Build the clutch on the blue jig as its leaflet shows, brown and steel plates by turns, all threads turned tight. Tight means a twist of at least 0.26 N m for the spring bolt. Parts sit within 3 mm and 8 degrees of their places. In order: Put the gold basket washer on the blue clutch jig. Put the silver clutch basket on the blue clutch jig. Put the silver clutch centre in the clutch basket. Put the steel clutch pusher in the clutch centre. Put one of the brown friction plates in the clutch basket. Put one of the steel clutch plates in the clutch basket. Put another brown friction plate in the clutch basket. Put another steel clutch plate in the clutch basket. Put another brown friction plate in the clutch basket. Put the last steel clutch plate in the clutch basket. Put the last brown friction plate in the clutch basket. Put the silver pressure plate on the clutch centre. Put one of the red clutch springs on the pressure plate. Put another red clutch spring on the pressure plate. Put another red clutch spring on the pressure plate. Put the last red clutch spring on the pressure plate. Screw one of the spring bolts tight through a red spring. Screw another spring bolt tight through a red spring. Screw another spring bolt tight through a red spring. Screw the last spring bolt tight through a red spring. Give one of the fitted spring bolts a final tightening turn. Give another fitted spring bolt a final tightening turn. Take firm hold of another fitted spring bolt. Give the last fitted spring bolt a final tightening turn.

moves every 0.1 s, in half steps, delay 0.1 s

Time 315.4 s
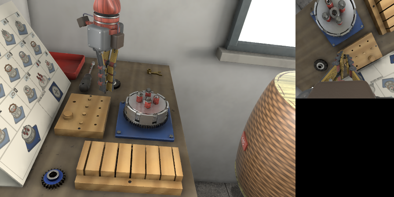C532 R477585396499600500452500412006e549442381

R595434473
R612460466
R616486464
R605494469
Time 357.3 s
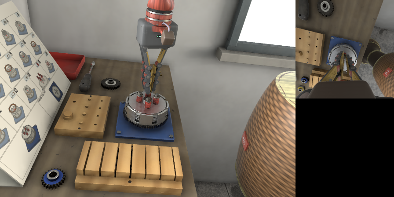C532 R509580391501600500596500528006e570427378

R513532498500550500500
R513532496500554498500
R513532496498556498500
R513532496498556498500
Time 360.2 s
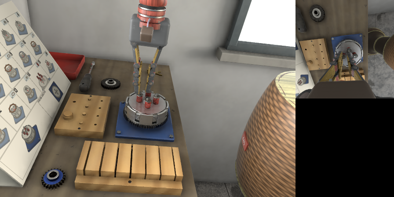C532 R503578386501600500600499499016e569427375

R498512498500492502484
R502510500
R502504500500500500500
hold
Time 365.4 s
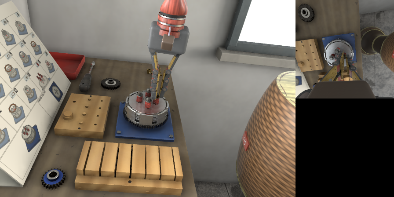C532 R515580385498600500599502484006e574425374

R514532499499560496500
R514532499499560496500
R514530499498556498500
R514530499498538498500
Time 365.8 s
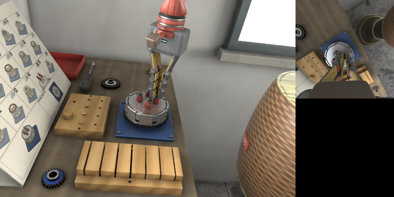C532 R515581385499600500587501451006e574425374

hold
hold
hold
R508512499
R504498501499502496510
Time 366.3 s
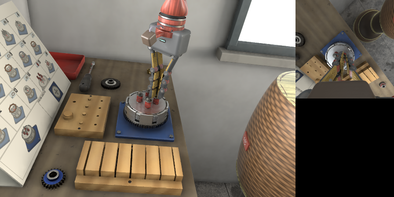C532 R515581385498600500581501441006e574425374

R502494500498502498509
hold
R504494501500502500500
hold
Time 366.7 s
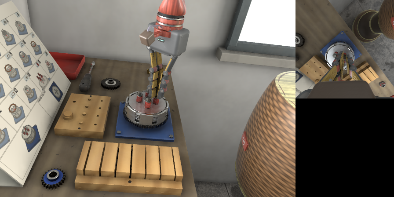C532 R515580385500600500581500441011e575425374

hold
hold
R502498502
hold
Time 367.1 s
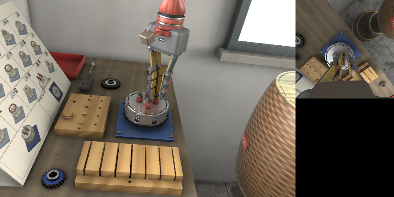C532 R515580385500600500580500441015e574425374

hold
R502482500
R504464501500500500540
R508436499500500500540
R521416494500500500540
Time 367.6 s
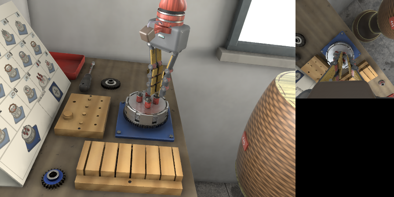C532 R515577385500600500580500441015e577423374

R541400485500500500540
R563400477500500500540
R567414476500500500540
R557432478498500498540
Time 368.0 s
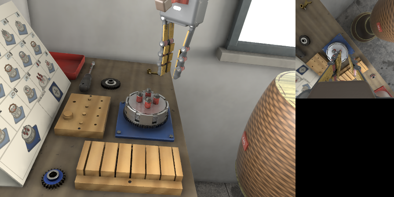C532 R522559382499600500580501441030e595414370

R539454487498500498540
R524470492498500498540
R513486496498500498540
R504492499500500498540
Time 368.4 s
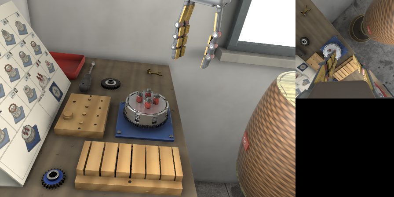C532 R531548378500600500580500441069e610410367

R504498501500500500540
R504498503500500500540
R504498503500500500540
hold
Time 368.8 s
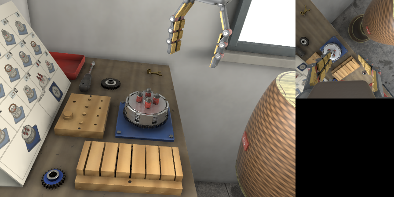C532 R531548378500600500580500441100e610410367

hold
hold
hold
R504496501
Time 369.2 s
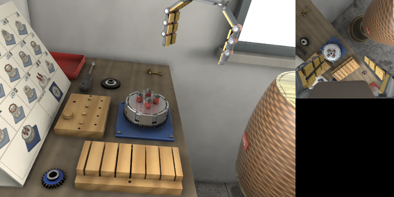C532 R531548378500600500580500441132e609410367

hold
hold
hold
hold
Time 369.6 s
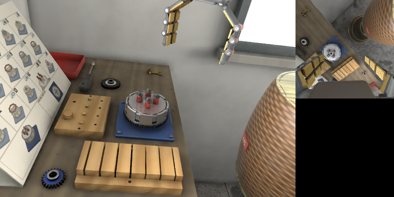C532 R531548378500600500580500441132e610410367

hold
hold
hold
hold
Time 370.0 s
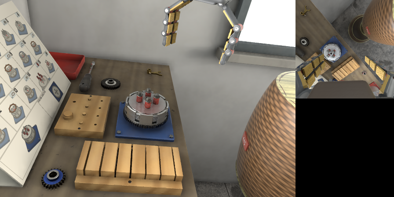C532 R531548378500600500580500441132e610410367

hold
hold
hold
hold
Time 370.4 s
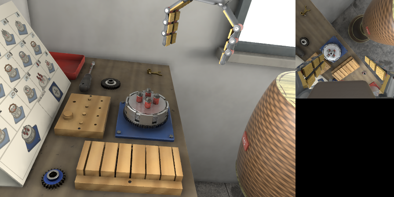C532 R531548378500600500580500441132e610410367

done
